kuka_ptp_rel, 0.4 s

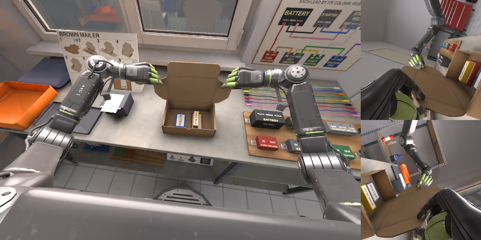R joints 40 31 -18 80 105 -79 -96, 548 -141 191, 43 56 -71, -31 83 47, 3, tips 14 34 123, 16 60 124, 6 43 69, -10 40 61, -21 40 55. L joints 41 38 -26 82 -66 71 80, 544 147 189, 45 -57 -69, 31 82 -47, 2, tips 13 -35 123, 16 -59 124, 7 -44 65, -10 -41 58, -21 -41 52. Torso joints 394. Base. Head 6 56. Camera 94 7 591, 56 6 -83, 10 -100 0

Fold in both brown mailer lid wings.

R: PTP_REL {A1 -3.72, A2 3.13, A3 -1.15, A4 11.12, A5 -8.15, A6 9.80, A7 20.95}
R: GRIP(0.0)
R: SET_thumb({thumb_x 0.5, thumb_y 3.9, thumb_z -1.0})
R: SET_index({index_x 0.1, index_y -3.3, index_z -0.1})
R: SET_middle({middle_x 0.1, middle_y 0.2, middle_z -4.6})
R: SET_ring({ring_x 0.1, ring_y 1.0, ring_z -2.8})
R: SET_little({little_x -0.9, little_y 0.9, little_z -3.3})
L: PTP_REL {A1 -2.76, A2 4.08, A3 -1.68, A4 11.38, A5 -9.32, A6 -11.40, A7 22.17}
L: GRIP(4.8)
L: SET_thumb({thumb_x -1.1, thumb_y 1.6, thumb_z 0.5})
L: SET_index({index_x -0.2, index_y -1.8, index_z 0.4})
L: SET_middle({middle_x 0.2, middle_y 0.1, middle_z 5.1})
L: SET_ring({ring_x 0.1, ring_y 1.8, ring_z 4.1})
L: SET_little({little_x -0.3, little_y 1.7, little_z 3.1})
